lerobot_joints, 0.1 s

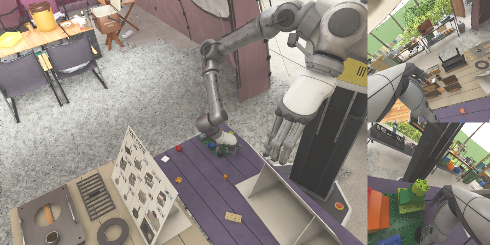R joints 13 59 -55 105 87 -63 -96, 327 -318 21, 1 0 -100, -58 81 0, 37, tips 14 15 126, 16 89 130, 7 47 80, -11 44 71. L joints 91 44 -59 110 66 -97 80, 657 46 624, 0 0 -100, -100 0 0, 104, tips 9 10 133, 25 -112 135, 7 -113 135, -11 -113 131. Torso joints 841. Base. Camera 1090 192 1057, -51 -54 -67, -68 73 -7
{"right_j1.pos": 13.2, "right_j2.pos": 58.9, "right_j3.pos": -55.0, "right_j4.pos": 105.0, "right_j5.pos": 87.3, "right_j6.pos": -63.3, "right_j7.pos": -96.4, "right_grip.pos": 35, "right_thumb_x.pos": 13.5, "right_thumb_y.pos": 15.2, "right_thumb_z.pos": 126.1, "right_index_x.pos": 15.8, "right_index_y.pos": 89.0, "right_index_z.pos": 129.6, "right_middle_x.pos": 6.7, "right_middle_y.pos": 47.2, "right_middle_z.pos": 80.0, "right_ring_x.pos": -10.6, "right_ring_y.pos": 43.6, "right_ring_z.pos": 70.9, "left_j1.pos": 91.1, "left_j2.pos": 44.4, "left_j3.pos": -59.5, "left_j4.pos": 109.6, "left_j5.pos": 66.4, "left_j6.pos": -97.0, "left_j7.pos": 80.1, "left_grip.pos": 100, "left_thumb_x.pos": 8.8, "left_thumb_y.pos": 9.9, "left_thumb_z.pos": 133.1, "left_index_x.pos": 24.9, "left_index_y.pos": -112.4, "left_index_z.pos": 134.9, "left_middle_x.pos": 6.5, "left_middle_y.pos": -112.6, "left_middle_z.pos": 135.3, "left_ring_x.pos": -11.3, "left_ring_y.pos": -113.2, "left_ring_z.pos": 131.3, "t1.pos": 841.5, "forward.pos": 0.0, "left.pos": 0.0, "turn_left.pos": 0.0}

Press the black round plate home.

{"right_j1.pos": 13.4, "right_j2.pos": 56.9, "right_j3.pos": -55.6, "right_j4.pos": 101.3, "right_j5.pos": 89.4, "right_j6.pos": -63.7, "right_j7.pos": -99.5, "right_grip.pos": 39, "right_thumb_x.pos": 12.4, "right_thumb_y.pos": 11.6, "right_thumb_z.pos": 129.7, "right_index_x.pos": 15.9, "right_index_y.pos": 89.0, "right_index_z.pos": 129.6, "right_middle_x.pos": 6.7, "right_middle_y.pos": 47.2, "right_middle_z.pos": 80.1, "right_ring_x.pos": -10.6, "right_ring_y.pos": 43.7, "right_ring_z.pos": 70.6, "left_j1.pos": 91.3, "left_j2.pos": 44.1, "left_j3.pos": -59.5, "left_j4.pos": 109.0, "left_j5.pos": 66.5, "left_j6.pos": -97.0, "left_j7.pos": 79.8, "left_grip.pos": 100, "left_thumb_x.pos": 8.8, "left_thumb_y.pos": 9.9, "left_thumb_z.pos": 133.1, "left_index_x.pos": 24.9, "left_index_y.pos": -112.4, "left_index_z.pos": 134.9, "left_middle_x.pos": 6.5, "left_middle_y.pos": -112.6, "left_middle_z.pos": 135.3, "left_ring_x.pos": -11.3, "left_ring_y.pos": -113.2, "left_ring_z.pos": 131.3, "t1.pos": 839.7, "forward.pos": 0.2, "left.pos": -0.1, "turn_left.pos": 0.0}
